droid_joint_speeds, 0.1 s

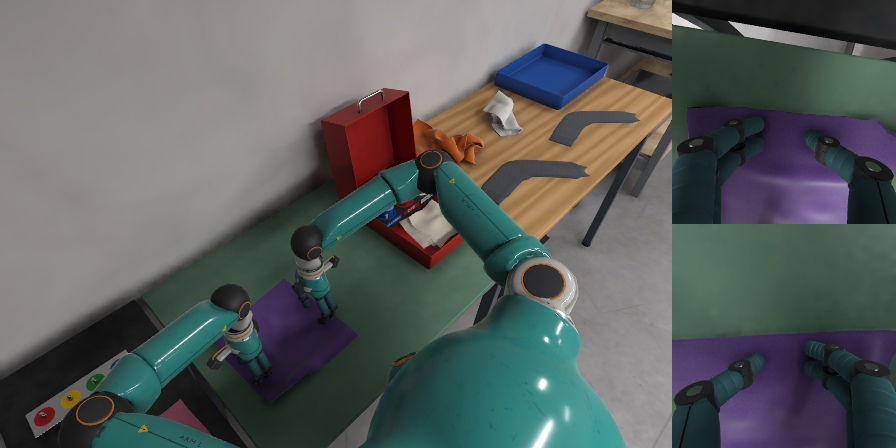R joints 111 48 -94 100 -85 71 69, 477 -71 17, -1 0 -100, -100 -8 1, 40, tips 0 -29 145, 12 28 146, -12 28 147. L joints 106 58 -90 108 -88 73 78, 463 131 17, -1 1 -100, 100 9 -1, 40, tips 0 29 145, 12 -28 146, -12 -28 146. Torso joints 425. Base. Camera -43 319 948, 53 -48 -70, -69 -73 -2

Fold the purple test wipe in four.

[0.00, 0.00, 0.00, 0.00, 0.00, 0.00, 0.00, 0.70, 0.000, 0.027, -0.002, 0.000, -0.026, -0.005, 0.000, -0.030, -0.002, 0.00, 0.00, 0.00, 0.00, 0.00, 0.00, 0.00, 0.69, 0.000, -0.027, 0.003, 0.000, 0.022, -0.002, 0.000, 0.030, 0.002, 0.000, 0.000, 0.000, 0.00]
